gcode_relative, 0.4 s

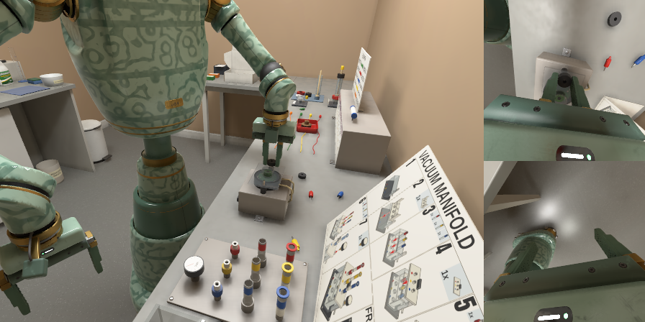R 375 -407 837, 0 0 -100, 0 -100 0, 110. L 421 136 916, 0 0 -100, 88 47 0, 25. Base. Camera 831 -399 1282, -62 62 -48, 70 71 2

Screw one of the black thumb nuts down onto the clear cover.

T2 G91 G1 X0.0 Y0.1 Z0.0 A-0.5 B0.1 C18.2 S34.6
